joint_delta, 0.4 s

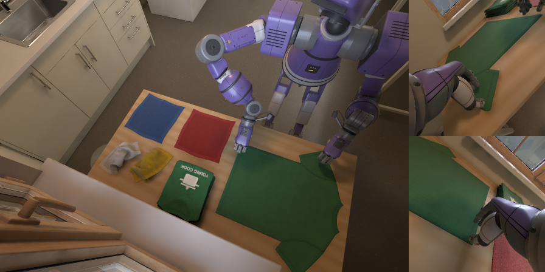R joints -55 134 40 125 25 -56 110, 451 -175 860, 0 0 -100, 100 0 0, 32, tips 15 23 124, 21 70 126, 4 70 125, -12 71 122. L joints 10 19 -4 140 18 -86 4, 361 174 860, 0 0 -100, -97 26 0, 32, tips 15 -24 124, 21 -70 125, 4 -70 125, -12 -71 122. Torso joints 452. Base. Camera 869 -120 1816, -37 -24 -90, -40 91 -8

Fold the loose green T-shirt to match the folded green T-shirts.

R475513506484484498514499t500500500i500500500m500500500r500501500 L476501502491496532493501t500500500i500500500m500500500r500500500 B500500500
